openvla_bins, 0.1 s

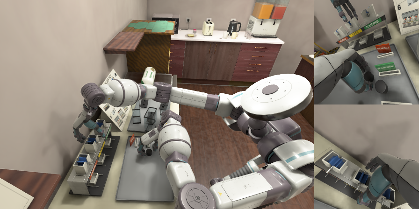R -334 166 911, 28 78 56, -96 20 20, 100, tips 22 -3 153, 34 118 155, 9 118 154. L -46 268 1035, -1 81 59, 93 -20 30, 44, tips 21 -25 153, 33 -89 155, 9 -91 155. Base. Camera 867, 1 -81 -59

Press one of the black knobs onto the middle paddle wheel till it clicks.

128 128 128 128 128 128 214 128 128 128 128 128 128 128 128 128 128 129 128 128 128 128 57 128 126 128 128 128 128 128 131 128 128 128 128
